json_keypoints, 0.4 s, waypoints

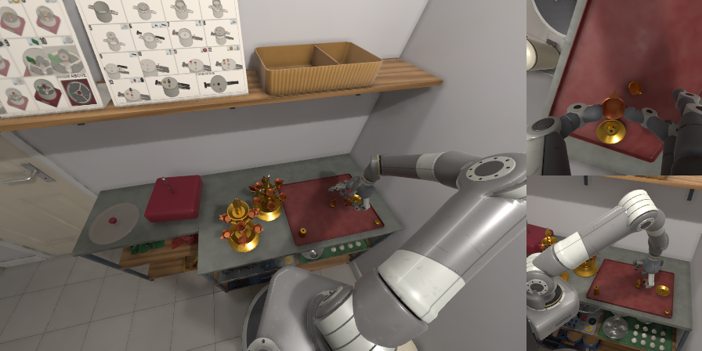R 605 -101 115, -3 8 -100, 62 78 5, 31, tips 0 -29 158, 30 103 172, 0 25 160, -30 102 173. Base. Head 18 50. Camera 13 179 908, 61 19 -77, 30 -95 0
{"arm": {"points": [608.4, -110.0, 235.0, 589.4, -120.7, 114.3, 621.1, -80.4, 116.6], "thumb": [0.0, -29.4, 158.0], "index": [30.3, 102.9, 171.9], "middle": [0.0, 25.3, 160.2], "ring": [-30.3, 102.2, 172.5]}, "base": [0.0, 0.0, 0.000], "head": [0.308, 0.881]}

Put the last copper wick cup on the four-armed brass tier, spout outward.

{"arm": {"points": [638.8, -19.3, 263.7, 622.6, -7.2, 144.0, 658.8, -1.4, 145.3], "thumb": [0.0, -22.4, 155.4], "index": [30.3, 96.1, 175.5], "middle": [0.0, 14.9, 155.6], "ring": [-30.3, 95.7, 175.6]}, "base": [0.2, 0.0, 0.000]}
